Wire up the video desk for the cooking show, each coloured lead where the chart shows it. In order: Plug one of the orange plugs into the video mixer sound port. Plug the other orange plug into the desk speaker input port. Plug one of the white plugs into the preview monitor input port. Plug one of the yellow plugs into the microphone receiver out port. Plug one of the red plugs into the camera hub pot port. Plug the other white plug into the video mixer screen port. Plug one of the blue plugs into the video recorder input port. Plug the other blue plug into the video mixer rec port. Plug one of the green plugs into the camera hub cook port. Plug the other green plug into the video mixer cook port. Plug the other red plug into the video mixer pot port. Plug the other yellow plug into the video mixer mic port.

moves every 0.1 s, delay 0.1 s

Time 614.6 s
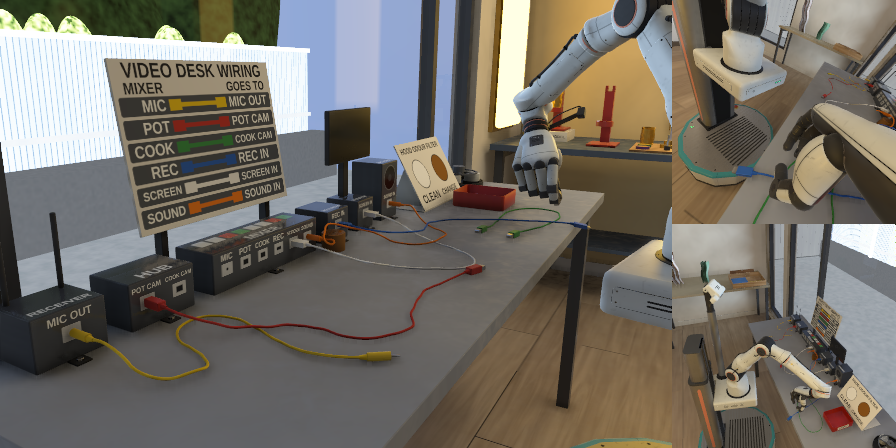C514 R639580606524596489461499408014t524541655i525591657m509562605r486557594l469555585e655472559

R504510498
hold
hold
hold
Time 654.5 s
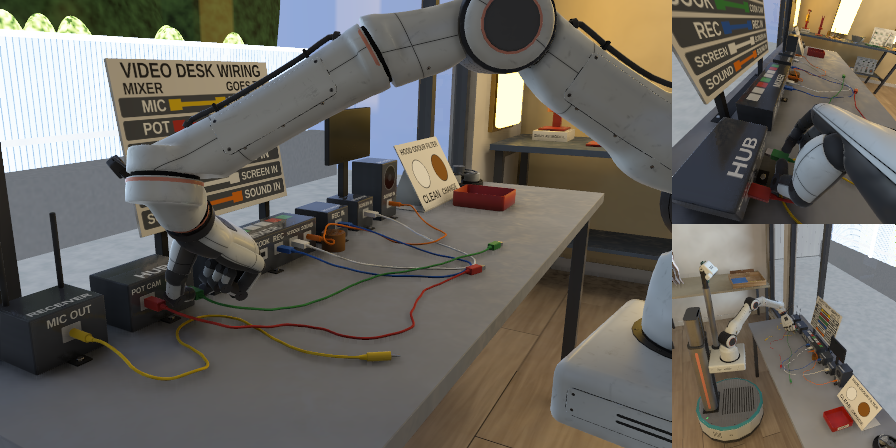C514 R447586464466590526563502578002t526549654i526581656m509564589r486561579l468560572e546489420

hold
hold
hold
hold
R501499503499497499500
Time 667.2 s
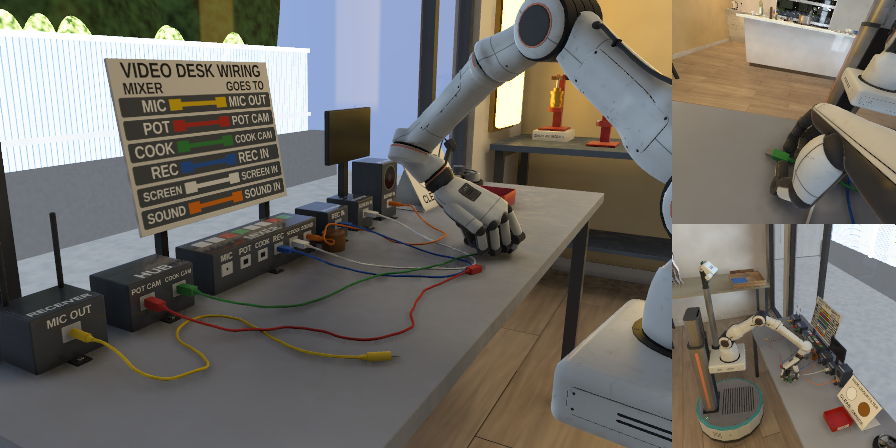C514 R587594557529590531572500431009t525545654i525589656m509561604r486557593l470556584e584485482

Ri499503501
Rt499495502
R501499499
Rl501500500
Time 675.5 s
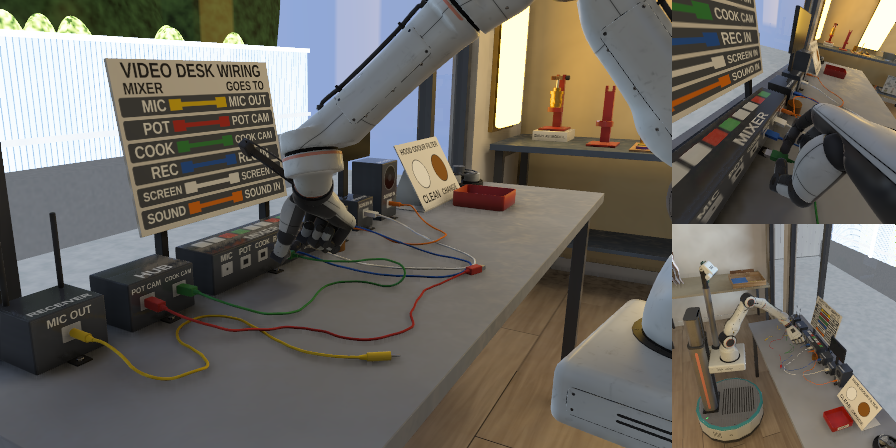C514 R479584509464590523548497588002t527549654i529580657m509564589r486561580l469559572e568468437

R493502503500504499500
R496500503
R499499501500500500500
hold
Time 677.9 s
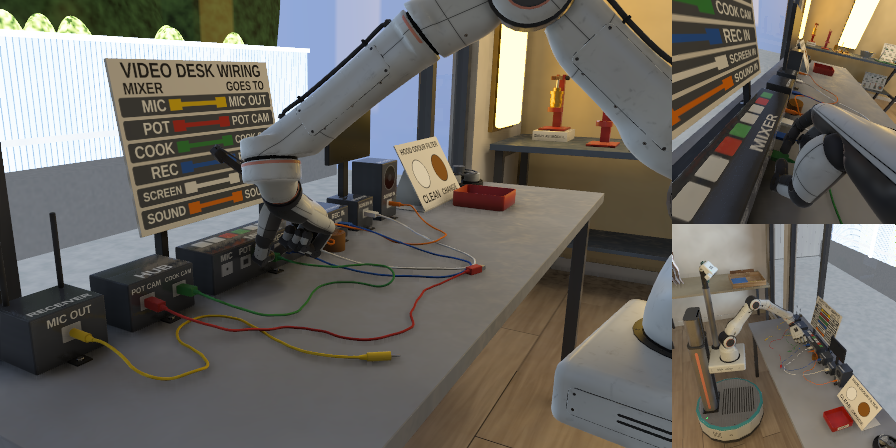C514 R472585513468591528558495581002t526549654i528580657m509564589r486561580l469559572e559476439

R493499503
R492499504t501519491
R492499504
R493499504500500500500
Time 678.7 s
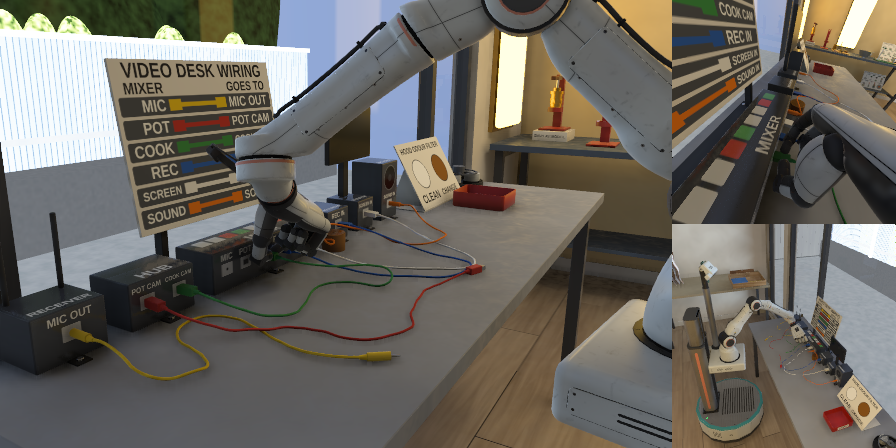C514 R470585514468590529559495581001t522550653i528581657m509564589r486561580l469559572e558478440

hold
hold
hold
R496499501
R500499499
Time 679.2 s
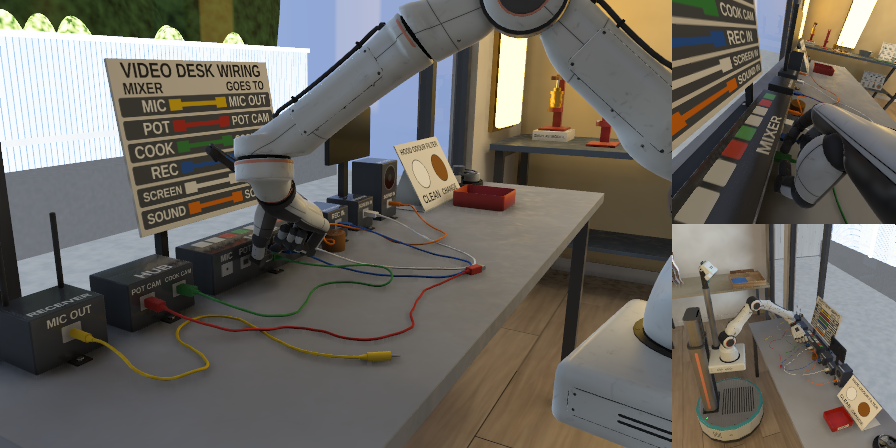C514 R470585514468590529559495581001t521550653i528581657m509564589r486561580l469559572e558478440

R502499498
R503499497
hold
R502499498
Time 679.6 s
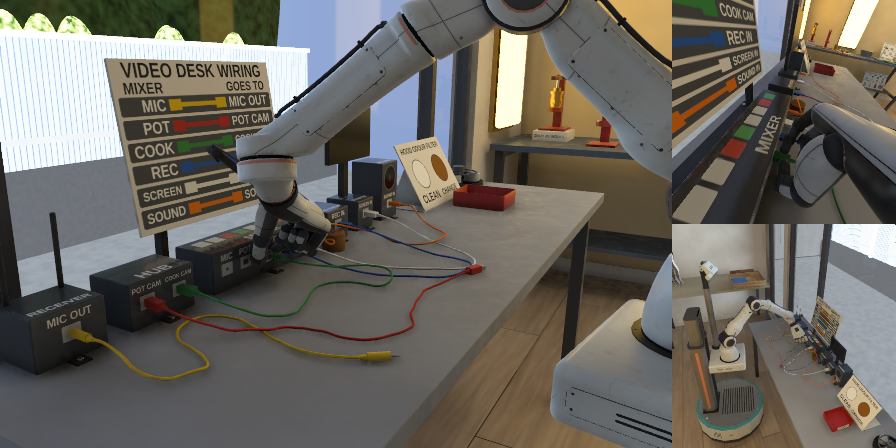C514 R471585514468590529558495581001t523550654i529581657m509564589r486561580l469559572e559477440

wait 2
Rt502509496i500490495
R501499498t499500500i500499500
Rt500499500i500501500
R500500498t500498500i500501500
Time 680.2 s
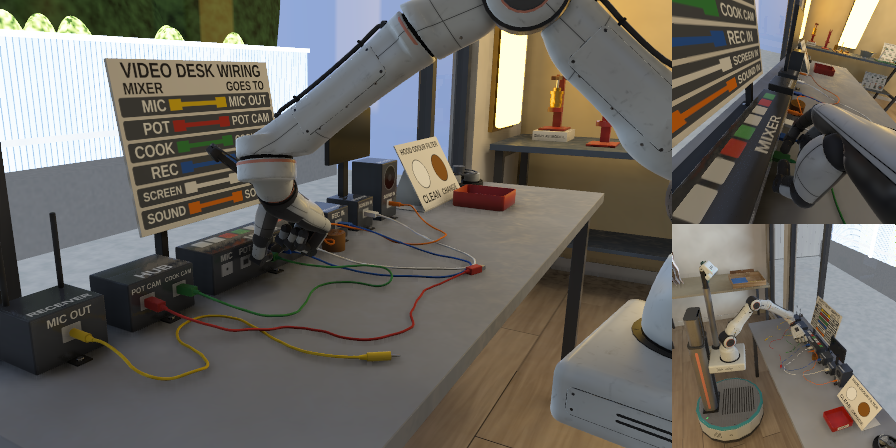C514 R471585514468590528558495581003t522549654i528582658m509564589r486561580l469559572e559477440

R500500498t500498500i500501499
Rt500497500i500502499
Rt501495500i499507498m500499506r500497504l501498503
Rt502497500m500497510r500498504l501496505
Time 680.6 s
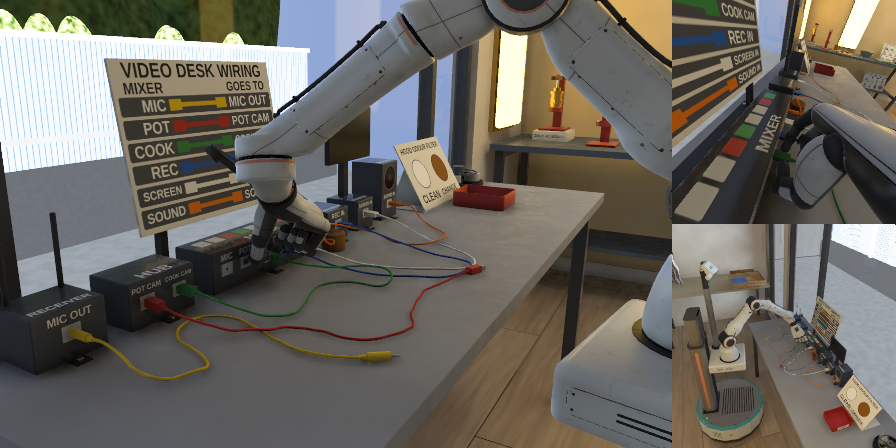C514 R470585513468590528558495581007t522546654i528585658m509564589r486561580l469559572e558477440

Ri497505499m500498512r500497509l501497507
R501499500i497500500m500500509
R502497500t500498500i498500500m500501506r500500505
R505490497t500498501m500500504r500500503l501500502
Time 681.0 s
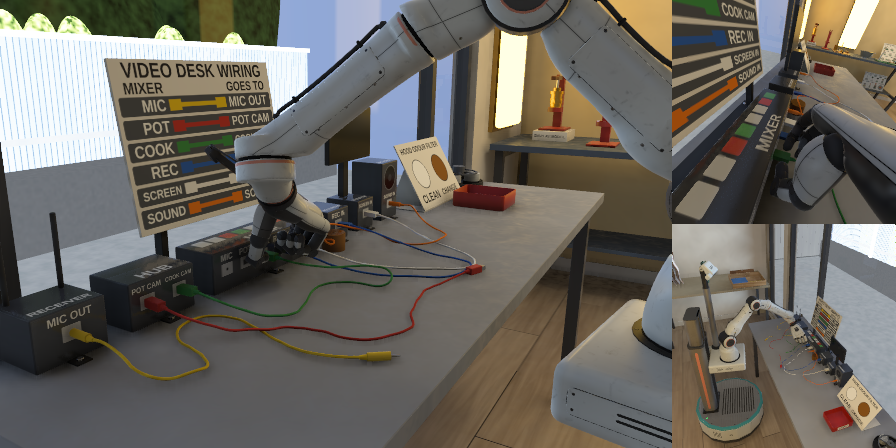C514 R470585513468590529558495581011t524544654i525591656m509562602r486558589l469556580e558477440

R510481495500501500500r500500503l501500502
R519474496500506500500r500500503l500500503
R528473500500512500500r500500503
R533479504499516500500r500499502l500500502
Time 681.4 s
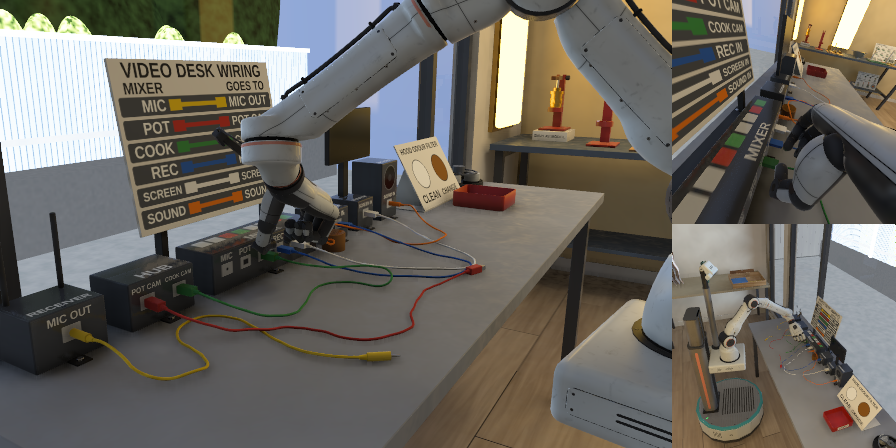C514 R476577511470590531563495578013t524542655i525591656m509561605r486558592l470555583e563473438

R535488508499517500500
R537494511500518500500l501500501
R538497513500518500500
R537499513500518500500
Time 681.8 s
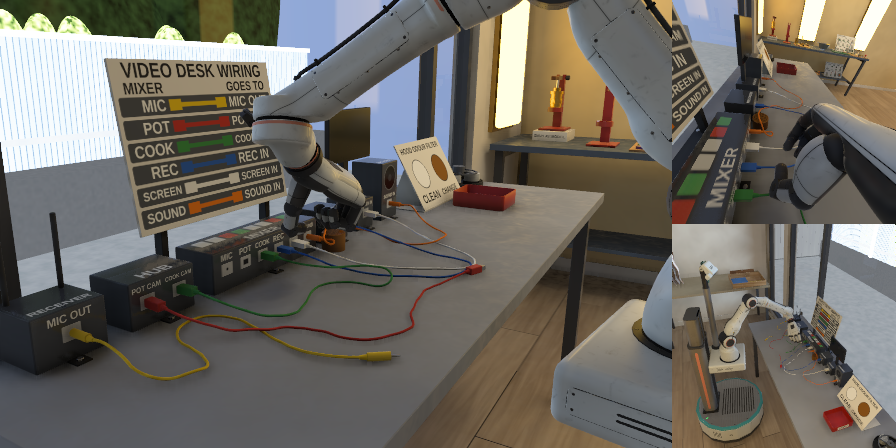C514 R490572515476590536578496562013t524542655i525591656m509561605r486557594l470555584e567470439

R538499513500519499500
R538499513500519499500
R537500514500518500500
R538500514500518500500
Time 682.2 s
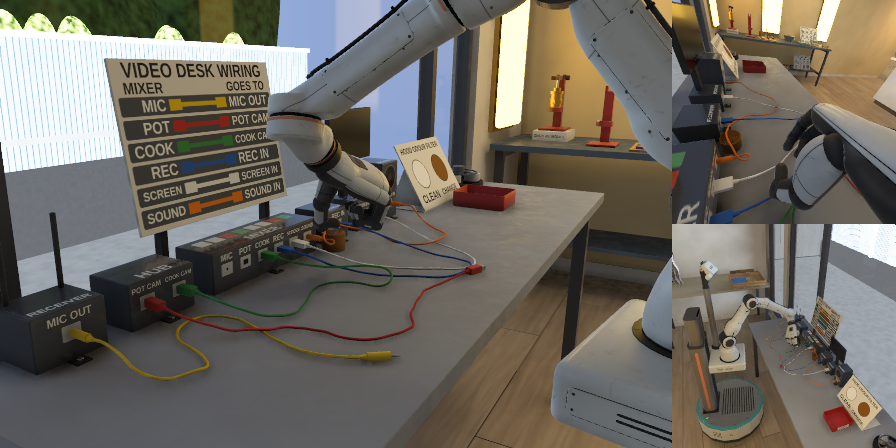C514 R508572521487590541593497536013t524542655i525591656m509561605r486557594l470555584e569469442

R537499513499518500500
R532499512500516500500
R525499509500512500500
R514500505500507499500
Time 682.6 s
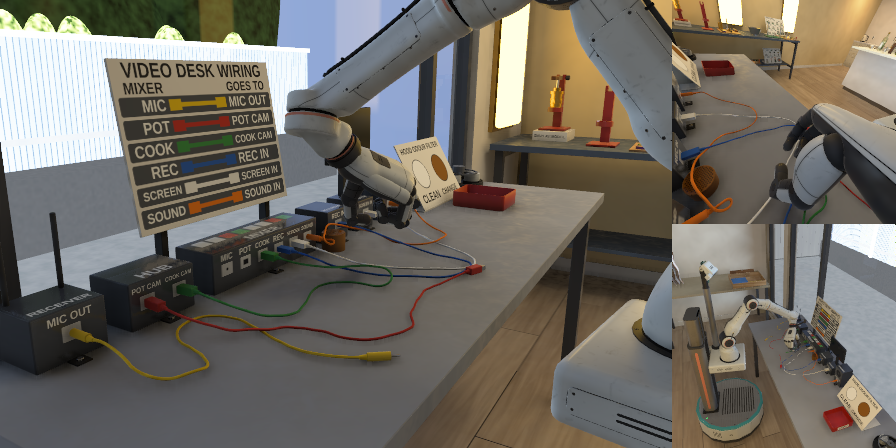C514 R523572526496590542599498513013t524542655i525591656m509561605r486557594l470555584e571469446

hold
hold
hold
B500501500
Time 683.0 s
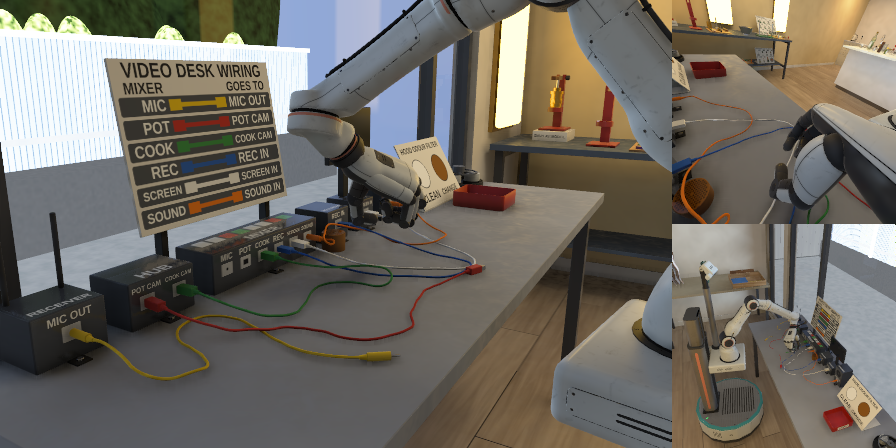C514 R525572527499591542600497509013t524542655i525591656m509561605r486557594l470555584e571469448

B498508500
B496522500
B493537500
B490548499
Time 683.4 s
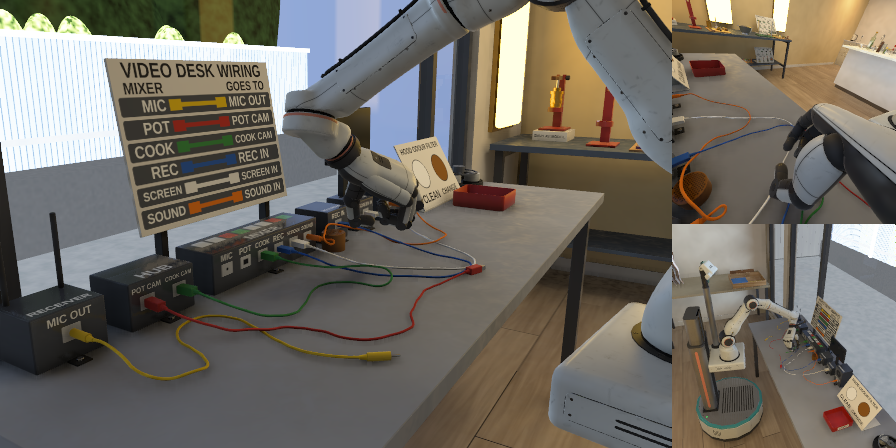C514 R522572522499591542600497509013t524542655i525591656m509561605r486557594l470555584e569470444

B489554499
B489555499
B490552500
B491544500
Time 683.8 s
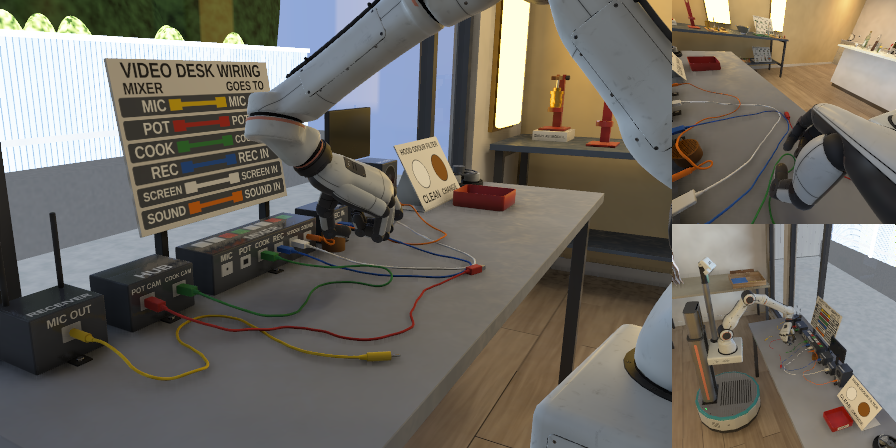C514 R510572502499591542600497508013t524542655i525591656m509561605r486557594l470555584e558470425

B494531500
B497516500
hold
hold
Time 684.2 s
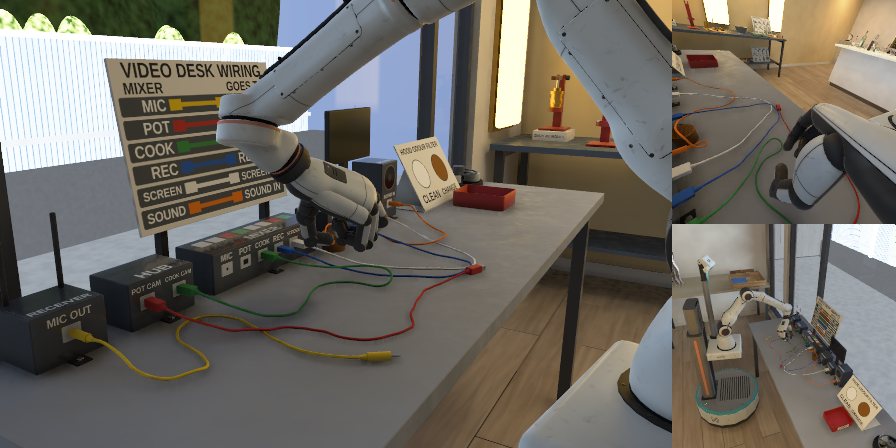C514 R504572492499590543600497508013t524542655i525591656m509561605r486557594l470555584e550470413

hold
hold
hold
hold
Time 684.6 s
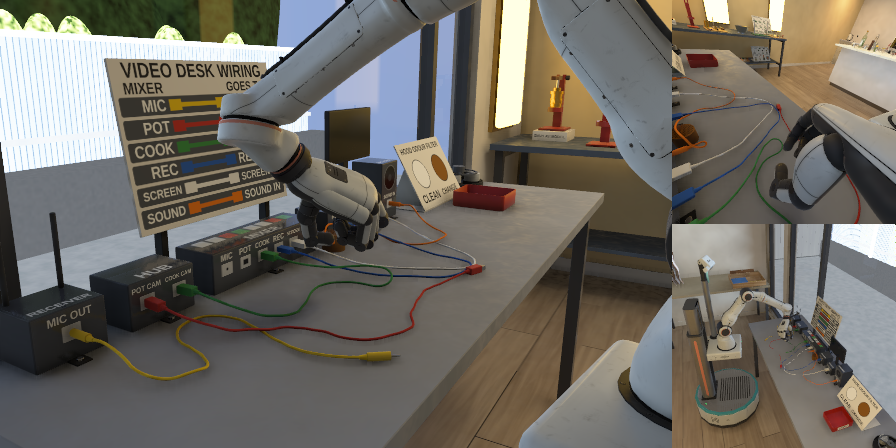C514 R504572492499591543600497508013t524542655i525591656m509561605r486557594l470555584e550470413

R503499500
R512499503
R522499508500502500500
R530498511500507501500
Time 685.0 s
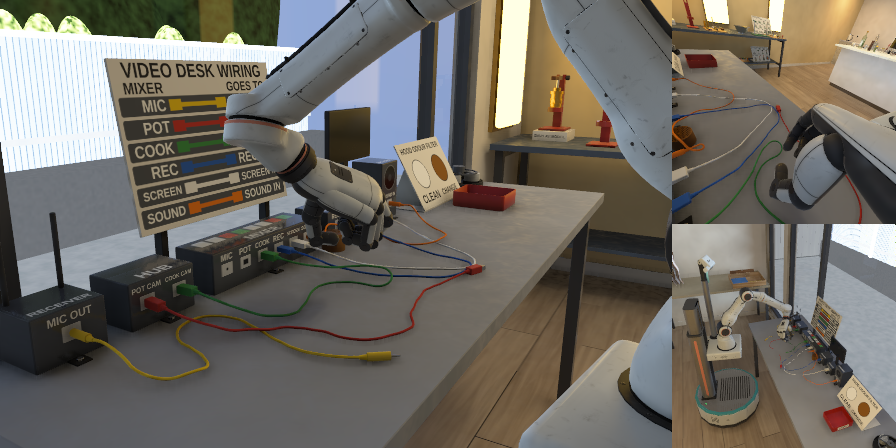C514 R507572493499591543600497508013t524542655i525591656m509561605r486557594l470555584e551469413

R535499512500513501500
R536499512500517500500
R534499513500518500500
R534499513500519500500
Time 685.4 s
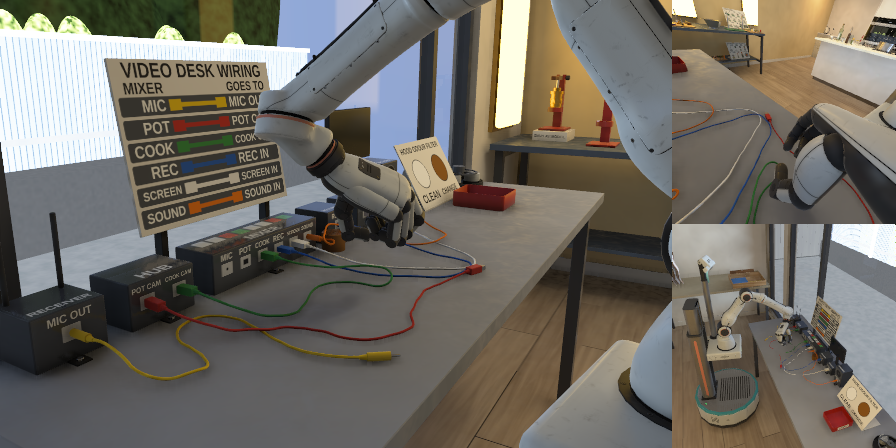C514 R520572497505591542600498492013t524542655i525591656m509561605r486557594l470555584e556468416

R534500512500519500500
R534500512500519500500
R534499513501519500500
R534500513501519500500
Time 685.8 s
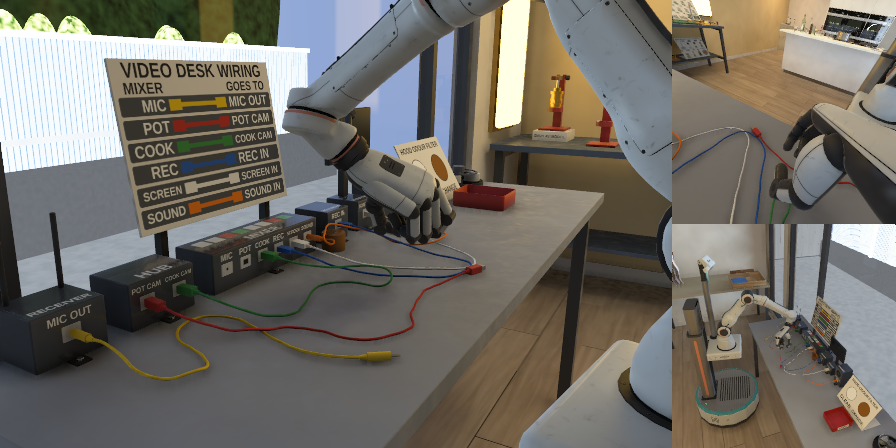C514 R537572503517591538592499461013t524542655i525591656m509561605r486557594l470555584e558470423

R533502512500518500500
R533505512500518500500
R531510512501518500500
R527516511501516500500
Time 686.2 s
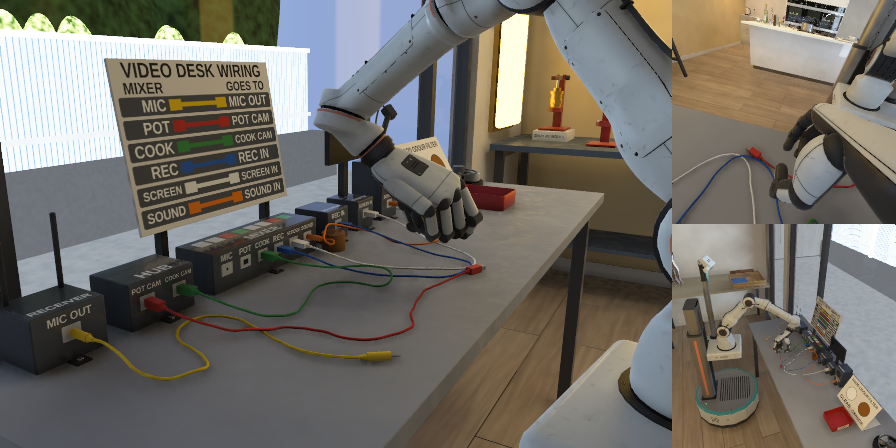C514 R552574509527591532577500437013t524542655i525591656m509561605r486557594l470555584e561473431

R520521509500513500500
R512522506500507500500
R506519503
R503510500
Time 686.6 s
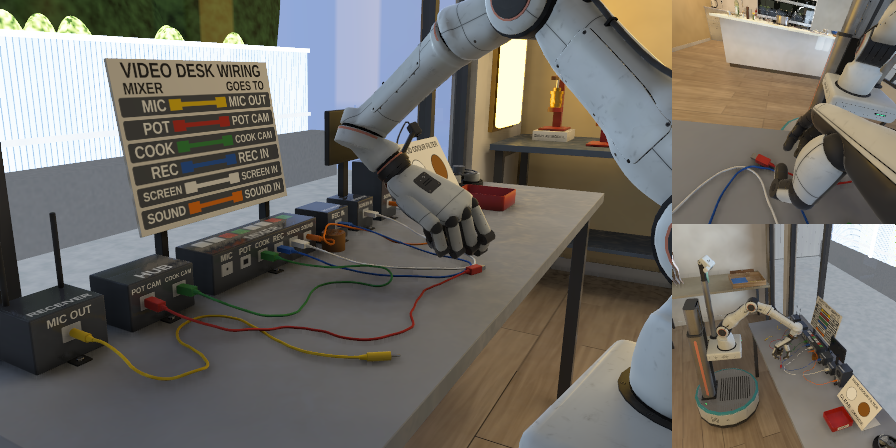C514 R559583512532591528566500425013t524542655i525591656m509561605r486557594l470555584e562479440

hold
hold
R500499499500500500500
hold
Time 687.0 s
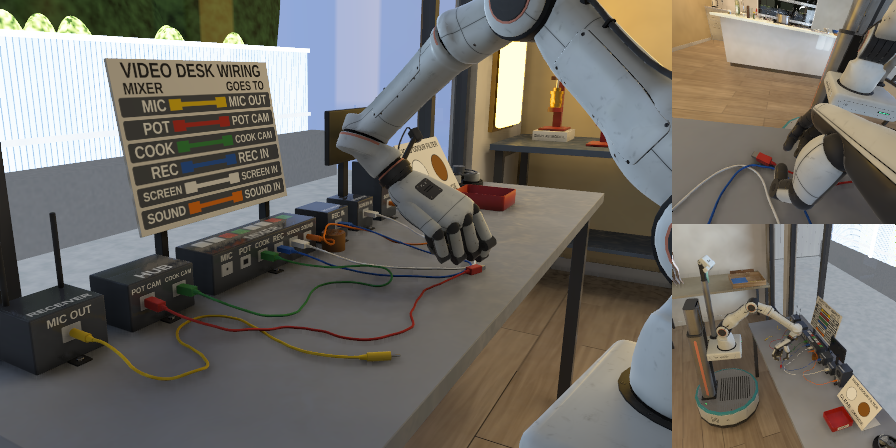C514 R560584512532591528567500425013t524542655i525591656m509561605r486557594l470555584e562480441

R501500500
R505502503500502500500
R510506507500504500500
R514511509500504500500
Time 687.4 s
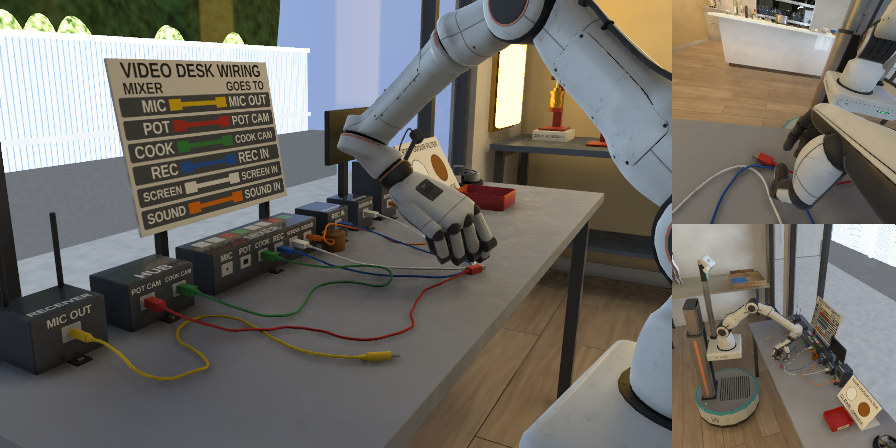C514 R561585513532591527565500424013t524542655i525591656m509561605r486557594l470555584e562480442

R514514509500504500500
R510514507501503500500
R507513504
R503510501
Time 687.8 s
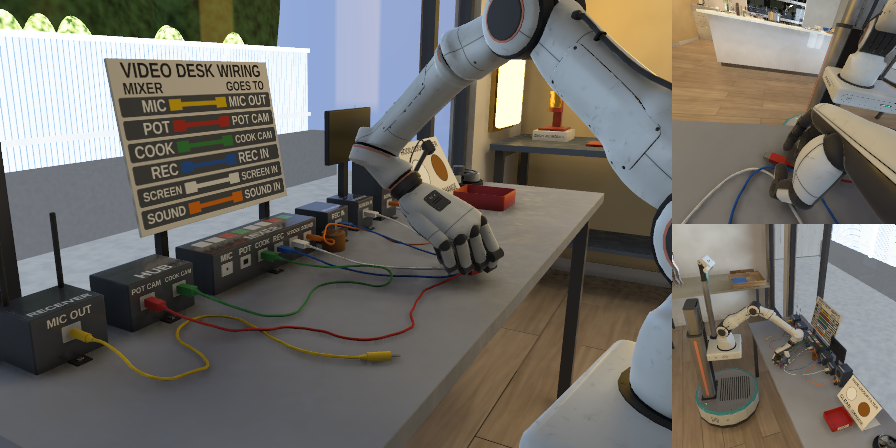C514 R566592517534590526561500421013t524542655i525591656m509561605r486557594l470555584e563485447

R501508500
hold
R501501499
hold
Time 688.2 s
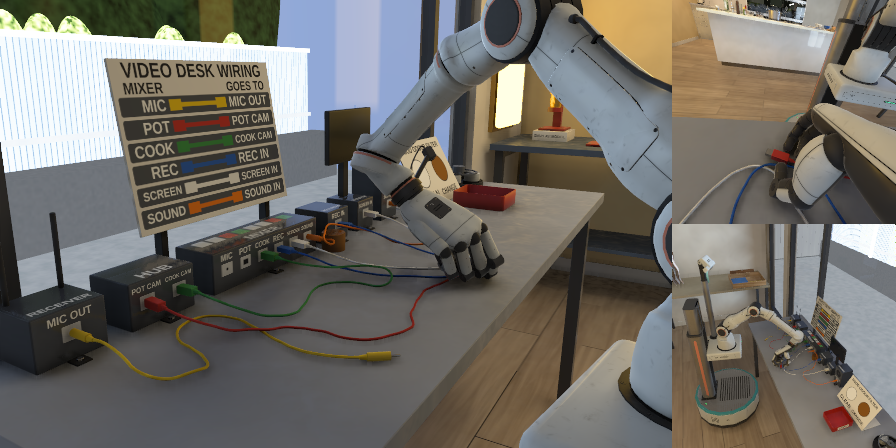C514 R566594517534590526561500421013t525542654i525591656m509561605r486557594l470555584e563486448

hold
R501499499
R501497499
hold
hold
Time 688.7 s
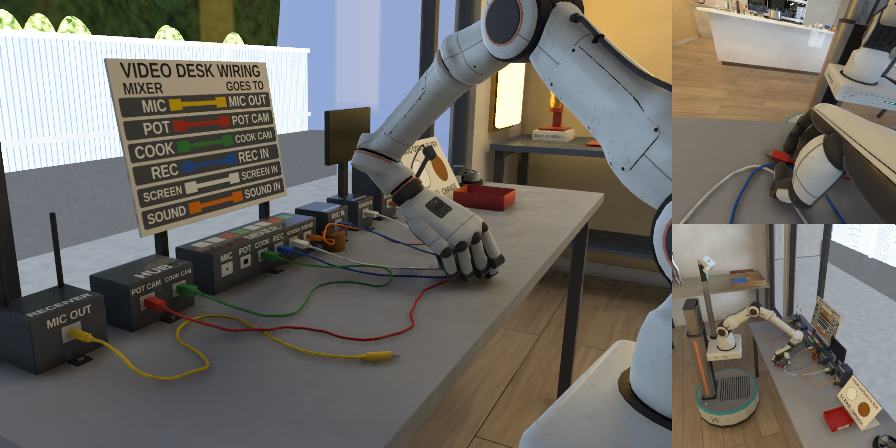C514 R566594517534590526561500421013t524542655i525591656m509561605r486557594l470555584e563486447

hold
hold
R500499499
R499499499
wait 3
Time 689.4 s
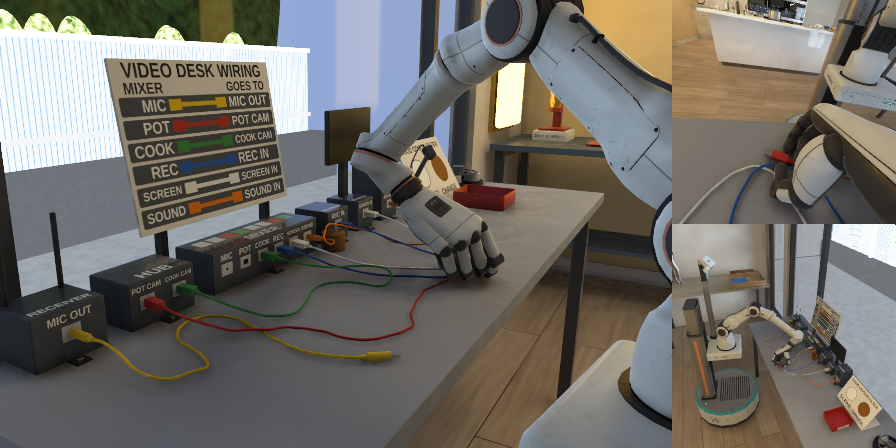C514 R566593517534590526561500421013t524542655i525591656m509561605r486557594l470555584e563486447

Rt500505500i500495501
hold
Ri500495500
Rt500503500i501494500
Ri501494500
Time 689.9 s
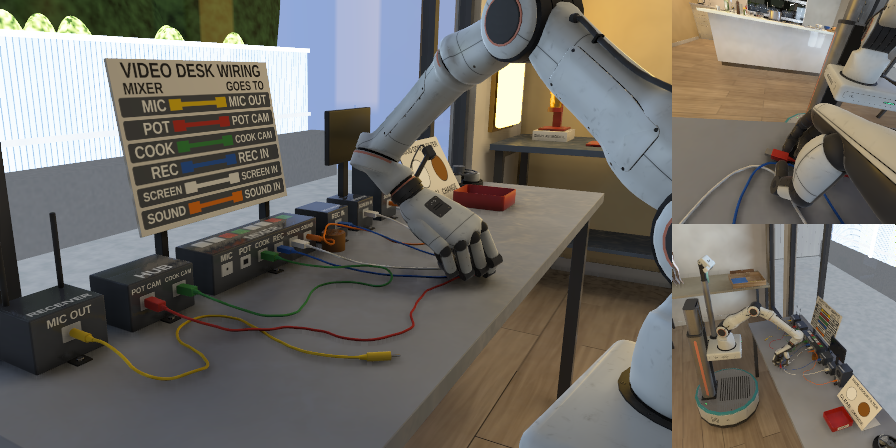C514 R566593517534590526561500421006t524546655i525586657m509561605r486557594l470555584e563486447

Rt500503500i500498500
Rt500504499i500501499
Rt500505499
Rt500500499i500498499
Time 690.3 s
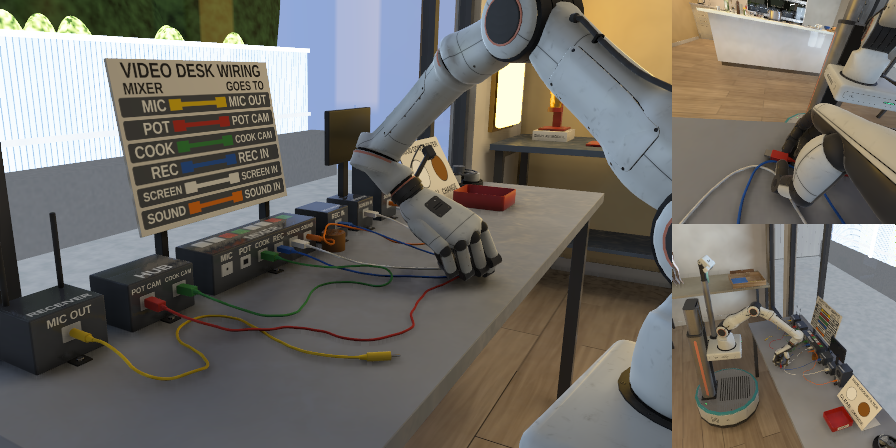C514 R566593517534590526561500421003t524549655i525584657m509561605r486557594l470555584e563486447

Rt501506496i501491496m500500498r500500498l500500499
Rt502514493i503484492m500500495r500500496l500500496
Rt503520490i504480489r500500496l501500496
Rm500500495r500500496l501501496
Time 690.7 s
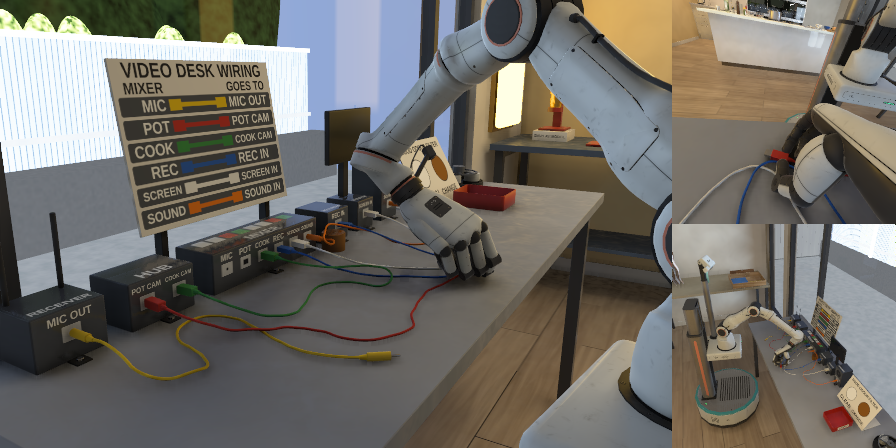C514 R566594517534590526561500421001t524549654i526582656m509562602r486557591l470555582e563486447

Rm500500495r500500496l501501496
Rr500500496
Rm500500496r499501496l500501497
Rm500500496r499501496l500501497
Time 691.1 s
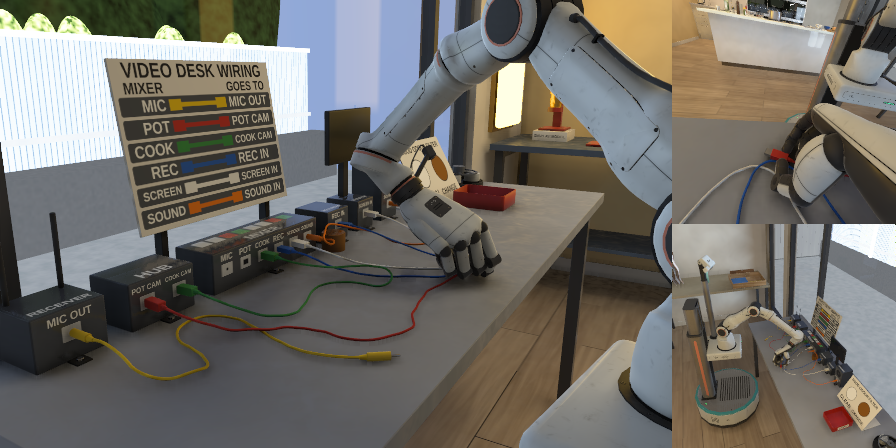C514 R566593517534590526561500421001t526550654i526582656m509562596r487557586l470557577e563486447

R500497499t501520490m500500496r500501496l500501497
R500492499m500501496r500501496l500501497
R499485498
R498479498m500502498r499502498l500501498
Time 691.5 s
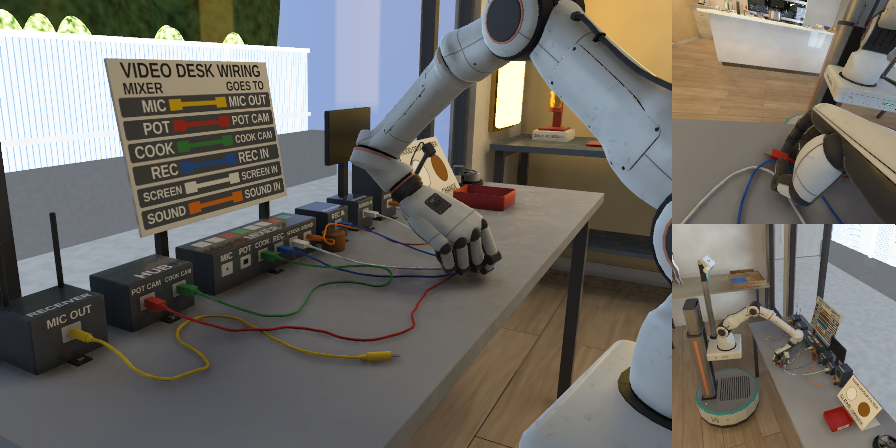C514 R566591517534590526561500421001t526550655i526582656m509562591r486558581l469558573e563485447

R497478498i504481489m500502498l500501499
R497481498r499502499
R498487498r500502499
R499493499
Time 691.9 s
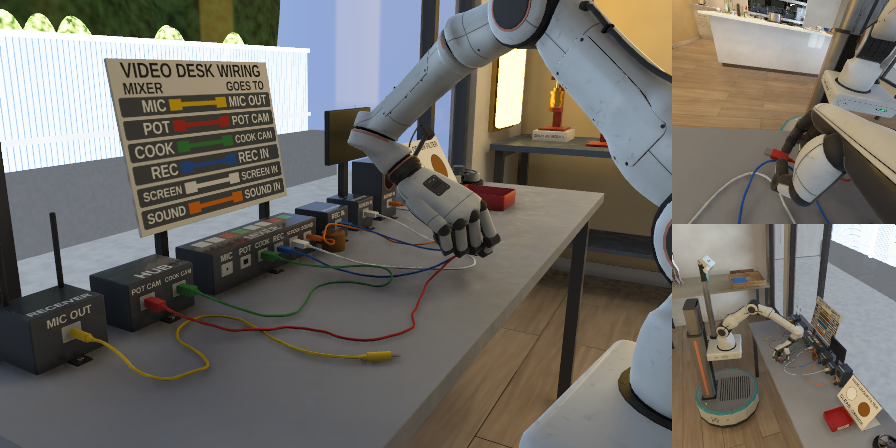C514 R565583516533591526561500421002t526550655i526582656m509564589r486560580l469559572e564482444

hold
hold
hold
R504503498500499500500
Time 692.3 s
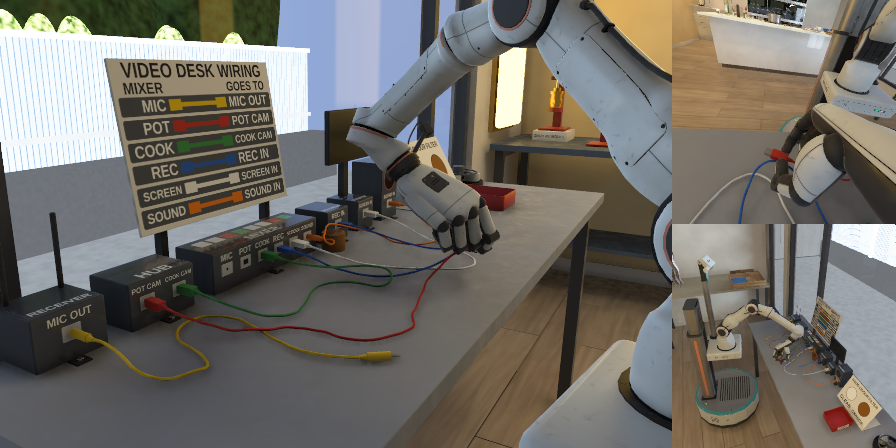C514 R564582516534590526561500421002t526550655i526582656m509564589r486561580l469559572e564481444

R508508497500498500500
R511512497500497500500
R511513496500496501500
R510514496500496501500
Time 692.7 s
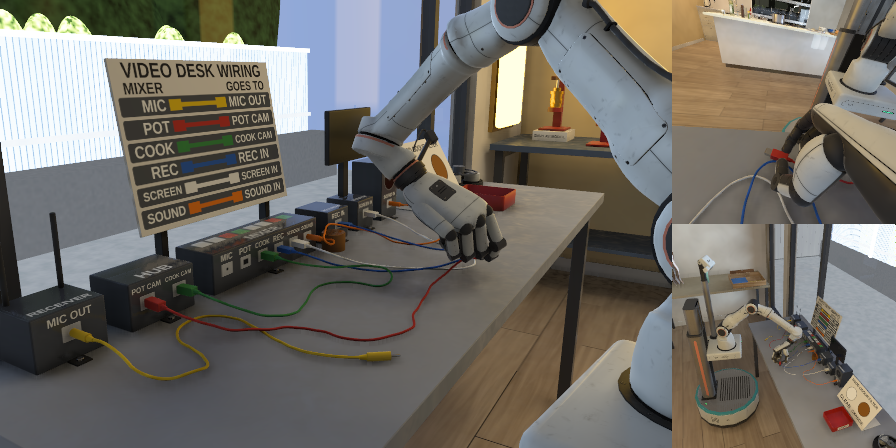C514 R568587516533590527564500423002t526550655i526582656m509564589r486561580l469559572e565481444

R508513497500496500500
R505512498
R502509498500498500500
hold
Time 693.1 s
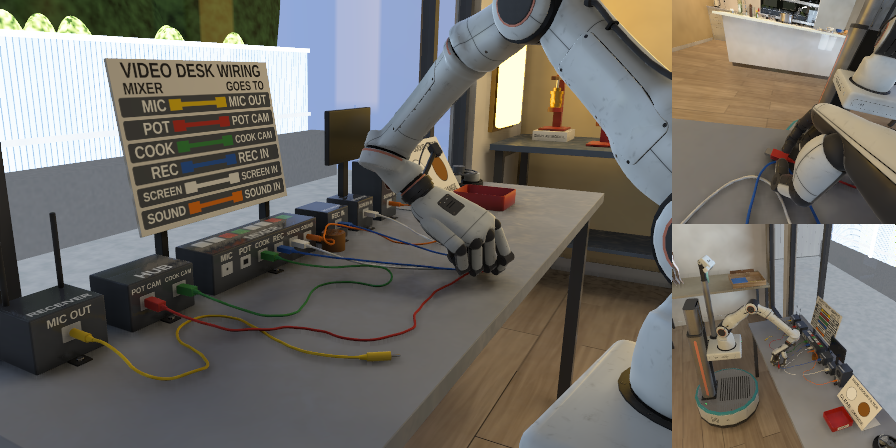C514 R570592515532590529567500426002t525550655i526581656m509564589r486561580l469559572e565480443

R501500499
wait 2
Rt501518491i503483491m500499502r500500501l500500501
Rt500507496i501494496m500498507r500497504l501499502
Rt499495499i499507499m499498512r500499507l501497506
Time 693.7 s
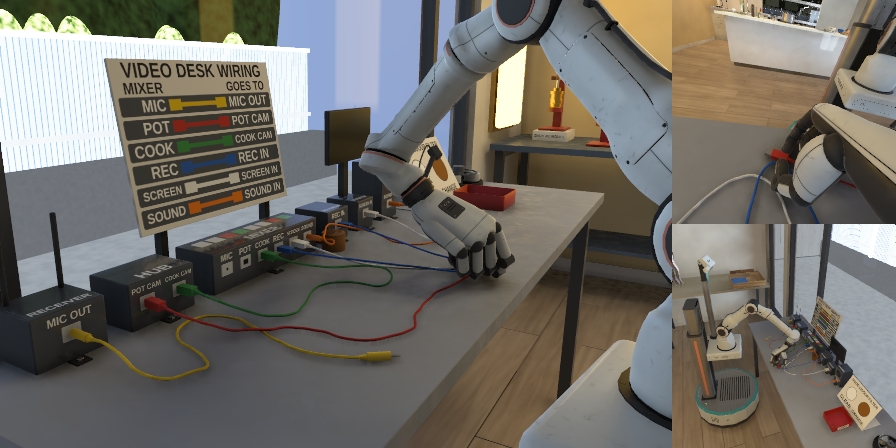C514 R570593515531591529568500427002t525550655i526582656m509564589r486561580l469559572e565480444

Rt499490501i499512500m499501510r500498508l501497510
Rt499489501i498513501m500500508
Rt500491501i499507501m500499505r500500503l501499505
Rt500497499i499501500m500499504r500500503l501500502
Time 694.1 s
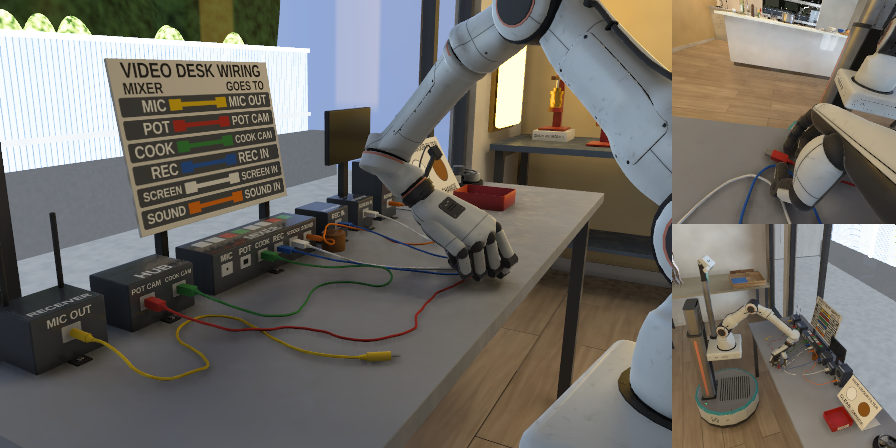C514 R570593515531591529568500427016t524541655i525593656m509563602r486558589l469556582e565480444

Rt500501499i500499500r500500503l501500502
Rr500500503
Ri500499500r500499502
Rr500499502
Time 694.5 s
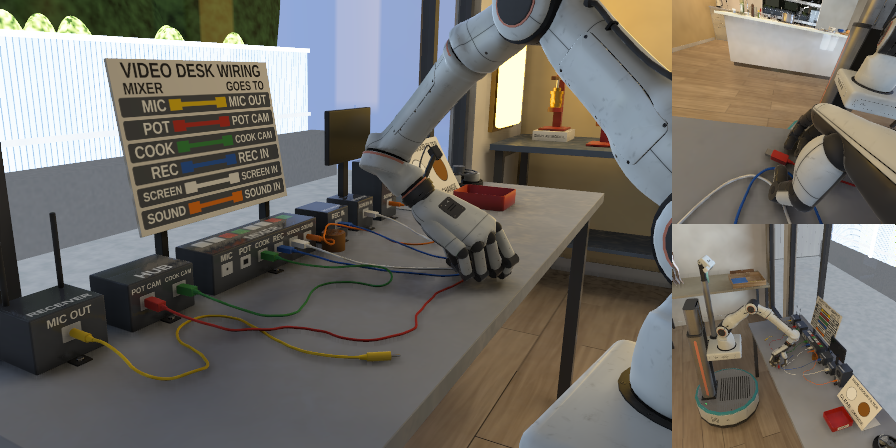C514 R570593515531591529568500427018t524539654i524594657m509562605r486558592l470556585e565480444

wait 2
R499495501
R498492502
R497490503
R497491504
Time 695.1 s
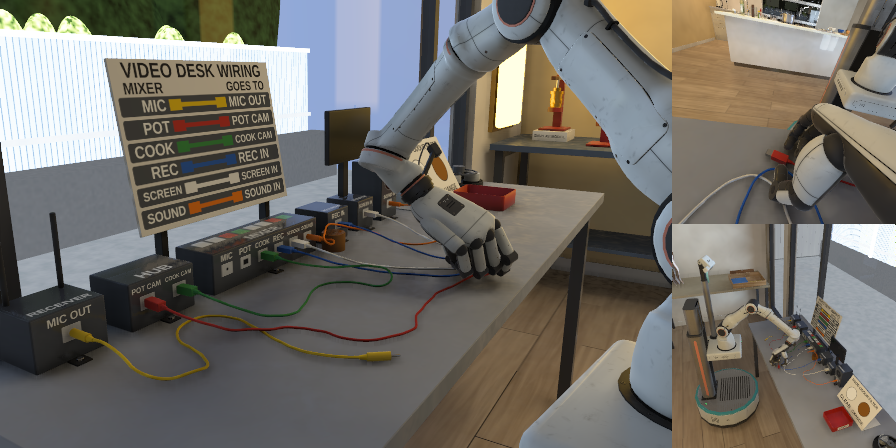C514 R570592515531591529568500427018t524539654i524594657m509562605r486557594l470556585e565480443

R497492503
R498494502
R499496501500500500500
hold
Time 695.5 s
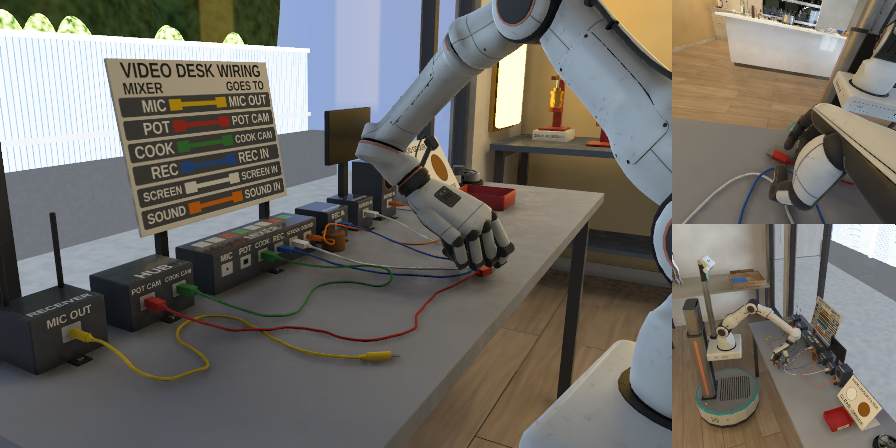C514 R568588517531591529568500427018t524539654i524594657m509562605r486557594l470556585e565480443

hold
R504500497500502500500t500502500i500497500
R506501494500504500500t500501500i500498499
R506503494500504500500t501508498i501492497m500500497r500500497l500500497
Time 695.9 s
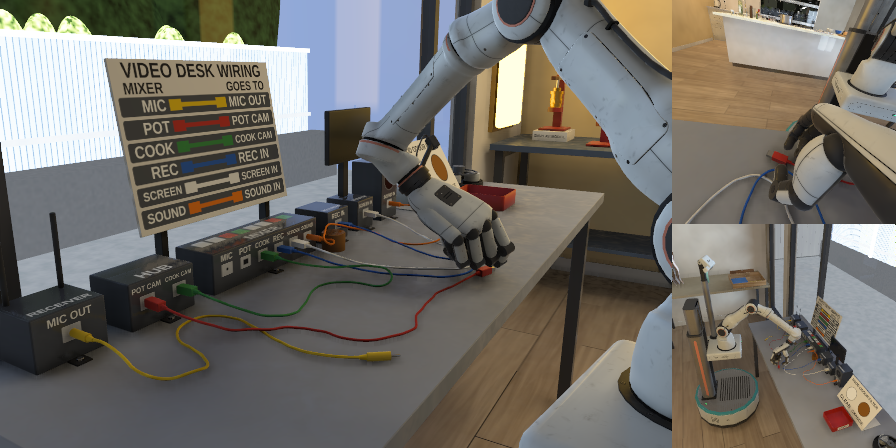C514 R569588516532591528567500425016t524540654i524593657m509562605r486557594l470556585e565480443

R505505496500503500500t500503500i500497500m500500501r499500500l500499500
R503508498t501504499i501495499m500500499r500500499l500500499
R502509498t500497501i500501501m500500502r500500502l500500501
R501507498t500501500i500497499m500501500r500501500
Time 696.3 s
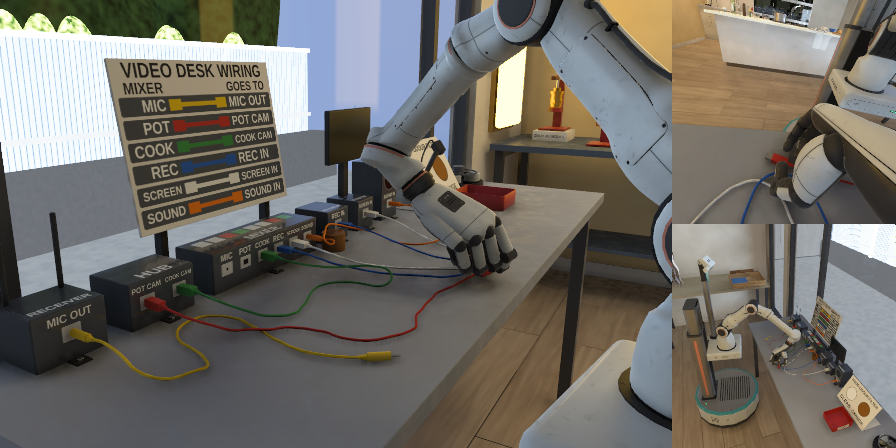C514 R571591515533591527564500423009t525545653i525588655m509562604r486557593l470555584e566481444

R501505499t500499501i500502501m500500501r500500501
Ri500501501m500500501
hold
hold
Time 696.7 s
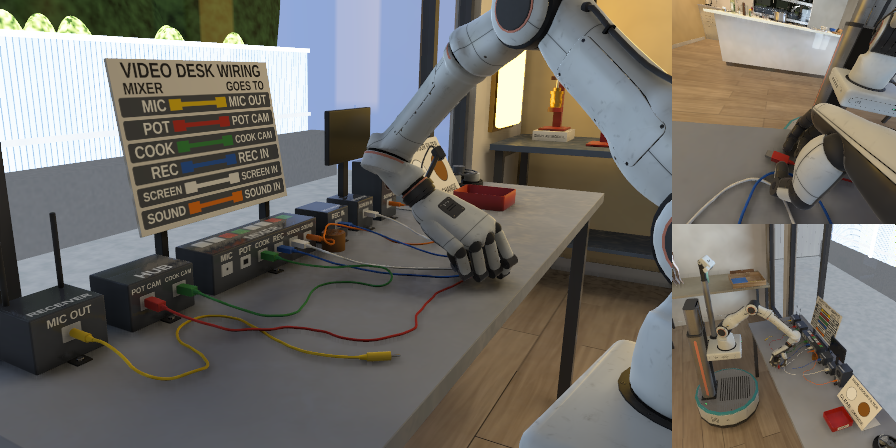C514 R571593515533591527564500423010t525544654i525589656m509562605r486557594l469556584e566482445

Rt500505500i500495500
hold
Ri500495500
Rt500502500i501495500
